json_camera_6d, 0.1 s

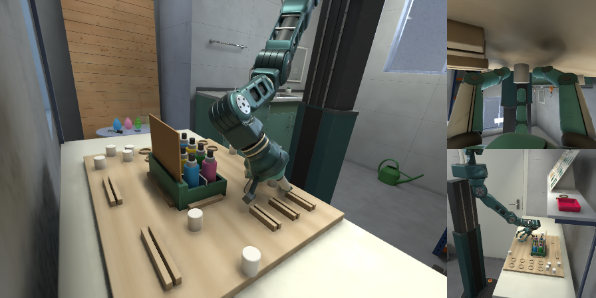R 134 70 553, 37 40 84, -52 -66 54, 45, tips 0 -31 153, 27 16 152, -26 15 152. Base. Camera 1158, 8 -93 -35
{"arm": {"position": [0.134, 0.070, 0.553], "rotation": [-0.771, 0.636, 0.035, -0.520, -0.660, 0.542], "gripper": 0.045, "thumb": [0.000, -0.031, 0.153], "index": [0.027, 0.016, 0.152], "middle": [-0.026, 0.015, 0.152]}, "base": [0.000, 0.000, 0.000]}

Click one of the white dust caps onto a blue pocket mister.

{"arm": {"position": [0.134, 0.067, 0.552], "rotation": [-0.771, 0.636, 0.035, -0.520, -0.660, 0.542], "gripper": 0.046, "thumb": [0.000, -0.031, 0.153], "index": [0.027, 0.015, 0.152], "middle": [-0.027, 0.016, 0.152]}, "base": [0.000, 0.000, 0.000]}
